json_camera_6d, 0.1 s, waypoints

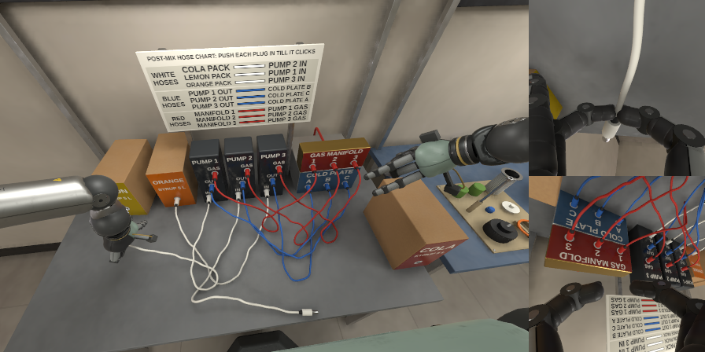R 331 -28 574, -44 14 89, -74 50 -45, 25, tips 0 -22 129, 23 102 129, 0 20 130, -23 103 129. L -440 219 682, -36 51 78, -11 81 -58, 0, tips 0 9 128, 23 -83 144, 0 -8 131, -23 -82 144. Base. Camera 738, 0 -67 -74
{"right": {"position": [0.331, -0.028, 0.574], "rotation": [0.506, 0.854, 0.120, -0.740, 0.502, -0.449], "gripper": 0.025, "thumb": [0.000, -0.022, 0.129], "index": [0.023, 0.102, 0.129], "middle": [0.000, 0.020, 0.130], "ring": [-0.023, 0.103, 0.129]}, "left": {"position": [-0.440, 0.219, 0.682], "rotation": [0.928, 0.292, 0.232, -0.110, 0.808, -0.579], "gripper": 0.000, "thumb": [0.000, 0.009, 0.128], "index": [0.023, -0.083, 0.144], "middle": [0.000, -0.008, 0.131], "ring": [-0.023, -0.082, 0.144]}, "base": [0.000, 0.000, 0.000]}

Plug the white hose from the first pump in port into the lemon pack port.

{"right": {"position": [0.331, -0.029, 0.575], "rotation": [0.507, 0.854, 0.120, -0.740, 0.502, -0.448], "gripper": 0.026, "thumb": [0.000, -0.023, 0.129], "index": [0.023, 0.103, 0.129], "middle": [0.000, 0.021, 0.130], "ring": [-0.023, 0.103, 0.129]}, "left": {"position": [-0.450, 0.210, 0.683], "rotation": [0.914, 0.385, 0.123, -0.259, 0.791, -0.555], "gripper": 0.000, "thumb": [0.000, -0.005, 0.119], "index": [0.023, -0.087, 0.141], "middle": [0.000, 0.016, 0.113], "ring": [-0.023, -0.087, 0.141]}, "base": [0.000, 0.000, 0.000]}
